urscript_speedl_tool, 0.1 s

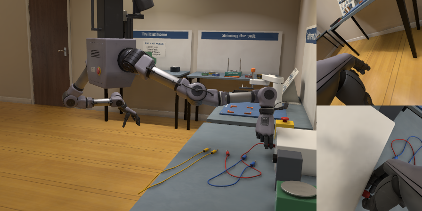R 513 468 1463, 21 91 36, -33 41 -85, 19, tips 12 30 125, 22 65 126, 5 63 125, -12 42 57, -27 39 52. L -179 613 2297, 0 100 0, -86 0 -51, 96, tips 15 12 123, 26 -105 124, 5 -106 125, -16 -106 122, -40 -102 103. Base. Camera 1301, 0 20 98, 100 -2 0

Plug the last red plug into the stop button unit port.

speedl(in_tool([0.000, 0.000, 0.000, 0.00, 0.00, 0.00]), a=5) # right
rq_move(188) # right
set_thumb([0.000, 0.000, 0.000]) # right
set_index([-0.008, -0.001, -0.011]) # right
set_middle([0.000, 0.000, 0.000]) # right
set_ring([0.001, -0.006, 0.012]) # right
set_little([0.001, -0.002, 0.015]) # right
speedl(in_tool([0.000, 0.000, 0.000, 0.00, 0.00, 0.00]), a=5) # left
rq_move(0) # left
set_thumb([0.000, 0.000, 0.000]) # left
set_index([0.000, 0.000, 0.000]) # left
set_middle([0.000, 0.000, 0.000]) # left
set_ring([0.000, 0.000, 0.000]) # left
set_little([0.000, 0.000, 0.000]) # left
set_base([0.000, 0.000, 0.00])
